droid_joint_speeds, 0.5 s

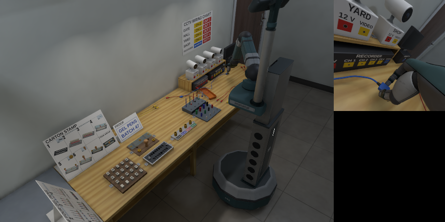R joints 49 61 89 -12 12, 514 -484 76, 17 0 -99, 52 -85 9, 6, tips 19 31 124, 16 61 126, 6 45 63. Torso joints 719. Base. Camera -535 1491 1243, 56 -58 -59, -75 -66 -6

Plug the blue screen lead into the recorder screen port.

[-0.05, -0.11, 0.44, -0.36, -1.17, 1.00, -0.002, -0.004, 0.002, 0.001, 0.002, 0.002, 0.000, 0.000, 0.000, 0.000, 0.000, 0.000, 0.000]
